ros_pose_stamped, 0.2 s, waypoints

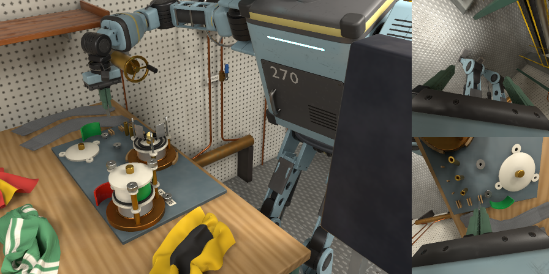R 409 -547 927, 0 0 -100, 99 -13 0, 3. L 153 221 708, 8 -29 -95, 37 -88 30, 110. Base. Camera 976 542 1487, -59 -63 -51, -72 69 -3
right_pose: {position: {x: 0.4091, y: -0.5471, z: 0.9274}, orientation: {x: 0.752, y: 0.659, z: 0.001, w: 0.002}}
right_gripper: {position: 0.0030}
left_pose: {position: {x: 0.1533, y: 0.2215, z: 0.7082}, orientation: {x: 0.969, y: 0.193, z: 0.012, w: 0.153}}
left_gripper: {position: 0.1100}
base: {forward: 0.0000, left: 0.0000, turn_left: 0.000}

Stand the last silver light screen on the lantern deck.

right_pose: {position: {x: 0.4106, y: -0.5233, z: 0.9714}, orientation: {x: 0.764, y: 0.645, z: 0.001, w: 0.002}}
right_gripper: {position: 0.0000}
left_pose: {position: {x: 0.1533, y: 0.2213, z: 0.7080}, orientation: {x: 0.969, y: 0.193, z: 0.012, w: 0.153}}
base: {forward: -0.0002, left: -0.0001, turn_left: 0.000}
